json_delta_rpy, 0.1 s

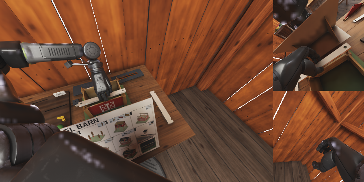R 407 -369 1291, 49 9 -86, 85 15 50, 40, tips 15 20 124, 21 74 125, 4 74 125, -12 75 122, -27 77 109. L 293 316 976, 5 7 -100, 72 69 8, 17, tips 15 -32 126, 22 -64 124, 3 -64 123, -10 -40 66, -22 -39 60. Base. Head 22 51. Camera 65 29 1425, 57 24 -79, 38 -93 0

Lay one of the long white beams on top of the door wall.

{"right": {"position": {"x": 0.4, "y": -0.5, "z": -0.3}}, "left": {"position": {"x": 0.1, "y": 0.3, "z": -0.5}, "rotation": {"roll": 0.0, "pitch": 0.2, "yaw": 0.0}, "grip": 0.02}}
